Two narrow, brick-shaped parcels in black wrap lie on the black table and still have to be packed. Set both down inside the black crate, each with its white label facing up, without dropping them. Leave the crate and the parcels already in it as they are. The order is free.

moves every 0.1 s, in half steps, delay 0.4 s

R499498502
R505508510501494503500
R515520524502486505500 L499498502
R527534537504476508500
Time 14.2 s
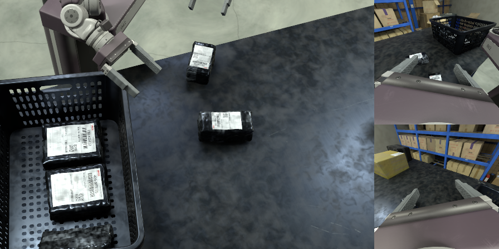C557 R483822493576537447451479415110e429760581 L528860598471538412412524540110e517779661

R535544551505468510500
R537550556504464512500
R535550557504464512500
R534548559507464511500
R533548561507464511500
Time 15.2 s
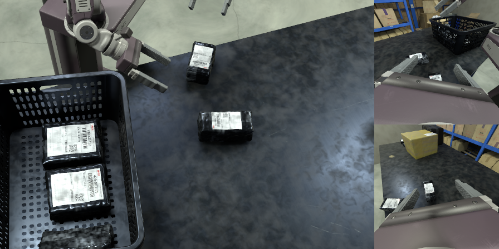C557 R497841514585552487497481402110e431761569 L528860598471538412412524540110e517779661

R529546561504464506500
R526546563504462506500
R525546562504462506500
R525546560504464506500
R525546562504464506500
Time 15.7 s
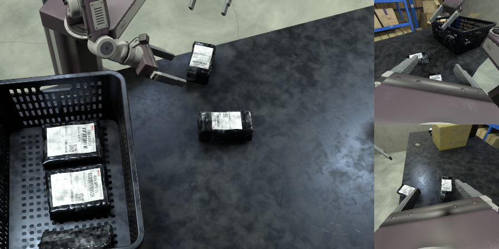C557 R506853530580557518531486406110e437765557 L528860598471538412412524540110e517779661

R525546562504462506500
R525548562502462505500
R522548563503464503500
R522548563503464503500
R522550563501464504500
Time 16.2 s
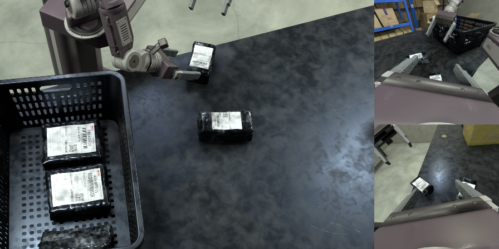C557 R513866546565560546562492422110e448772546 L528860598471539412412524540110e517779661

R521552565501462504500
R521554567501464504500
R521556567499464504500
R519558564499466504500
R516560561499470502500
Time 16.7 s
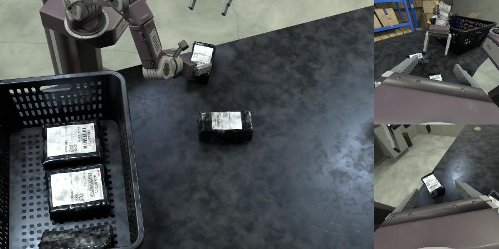C557 R520880563543561566585497448110e465783542 L529860598471539412412524540110e516779661

R512552549497480501500
R507540532498490499500
R502522518
R500508506
hold
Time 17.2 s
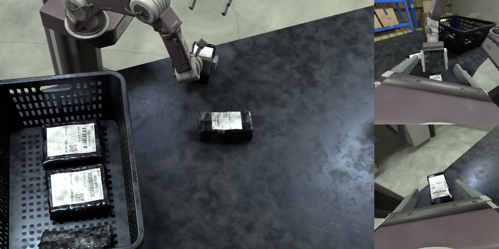C557 R525896580518562576597500477110e482799546 L529860598471538412412524540110e516779661

hold
R498498499500500500500
hold
R499504504
R502526513500502500500
R504546525500504500500
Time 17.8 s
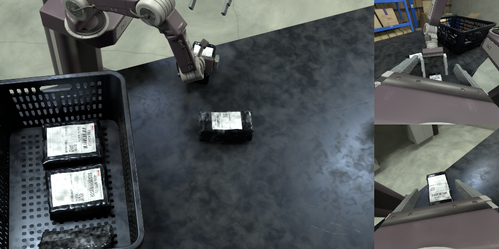C557 R526900583516563576598500480110e486803548 L529860598471538412412524540110e517779661

R506558530
R504558529
R504548525
R501536520
R502528513
R501520509
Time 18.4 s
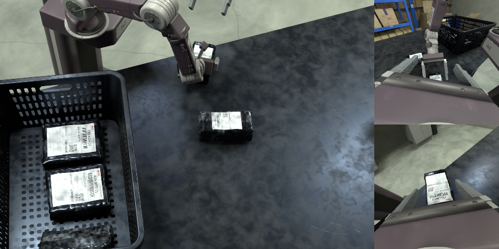C557 R527909587517563576598500478110e489810549 L529860598471538412412524540110e516779661

hold
R499502502
hold
R498498499500500500464
hold
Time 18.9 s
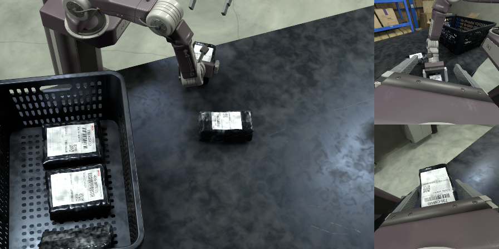C557 R528919592517563576598500478110e493818551 L529860598471538412412524540110e516779661

hold
hold
hold
hold
R497496501
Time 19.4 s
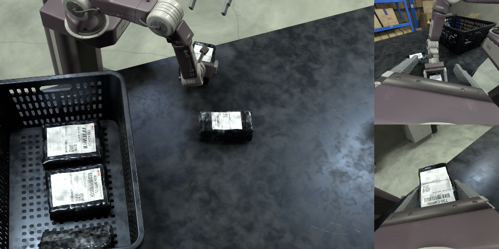C557 R528919592517563576598500478087e493818551 L529860598471538412412524540110e517779661

R496482499500502500500
R495466496
R489454490500504500500
R484452486502504501500
R485458484502504501500
R488470487
R491484495
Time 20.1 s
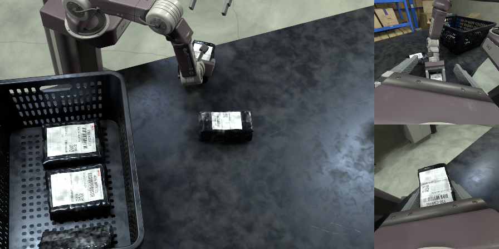C557 R528916592518563575597500477079e492815551 L529860598471538412412524540110e517779661

hold
hold
R498498499500502500500
hold
hold
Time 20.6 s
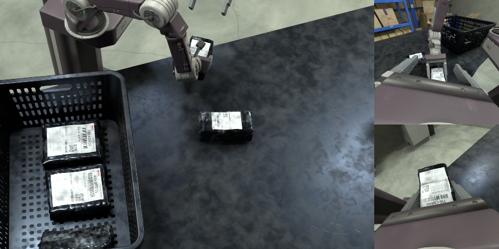C557 R525908588520563575597501474079e488806549 L529860598471538412412524540110e517779661

R485476488502504501500
R472450473501508503500
R457430461501514503500
R449420454501516503500
R445416451501518503500
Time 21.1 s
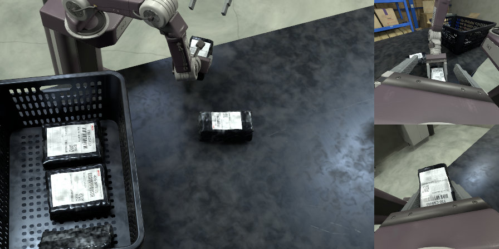C557 R525907588520563575596501473079e488806549 L529860598471538412412524540110e517779661

R444416450501518503500
R444416450502520501500
R442418449502522501500
R439420451500522500500
R439420451500522500500
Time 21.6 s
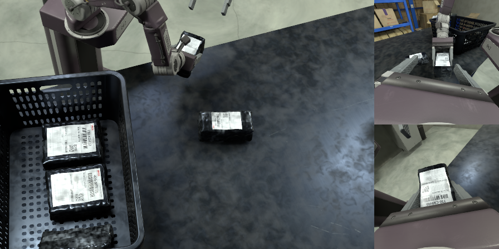C557 R513888576531563572591503459079e474789545 L528860598471538412412524540110e517779661

R437422450502524501500
R434428447502526501500
R431434443500528500500
R426440439498528499500
R424448434498528499500
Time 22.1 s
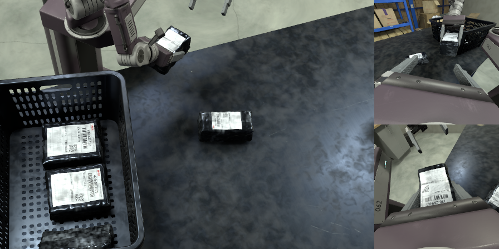C557 R498867563545563563580502440079e451772548 L528860598470538412412524540110e517779661

R422458432500528500500
R419466429501528498500
R418474426499528497500
R416482425499528497500
R416490425499528497500
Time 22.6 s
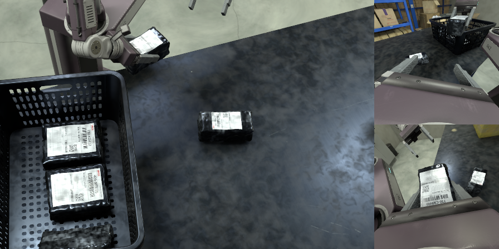C557 R479852547561563549562501421079e433764558 L528860598470538412412524540110e517779661

R416504425499528497500
R416516425498528499500
R420534427498528499500
R427550431500528500500
R438568437500526500500
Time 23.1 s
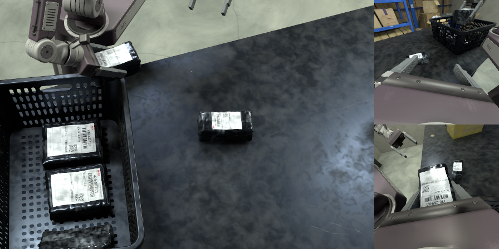C557 R457847527573561530539499408079e422765555 L528860598471538412412524540110e517779661

R446582444499524502500
R458592451501522504500
R467598456500520506500
R476604466500518506500
R482608474500516506500
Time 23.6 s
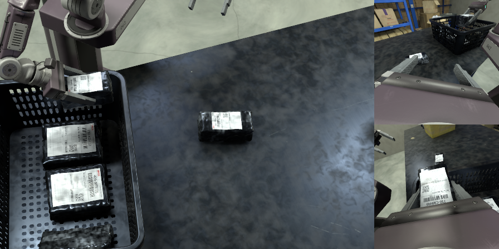C557 R438860509580559512516499401079e408774543 L528860598471538412412524540110e517779661

R490600488
R495586496499504504500
R498566499
R499548502
R499532502499502502500
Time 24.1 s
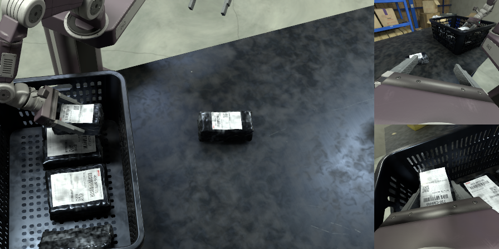C557 R431887500579562501501500400079e398790531 L528860598471539413412524540110e517779661

R501522503
R499512502
R499502502
hold
hold
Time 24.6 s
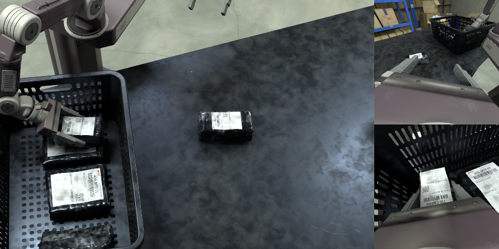C557 R431901499578563499499500400079e394802525 L528860598471539412412524540110e517779661

R502500501500500500531
hold
hold
hold
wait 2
R499492502
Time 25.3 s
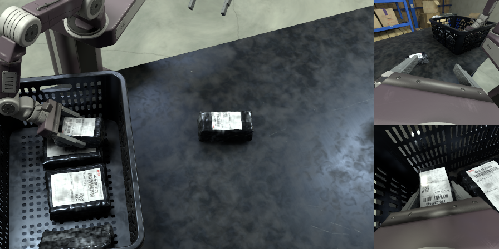C557 R431903499578563499499500400082e394803525 L528860598471538412412524540110e517779661

R499468502
R501438503
R509410503
R520396503501498498500
R541396504501496496500
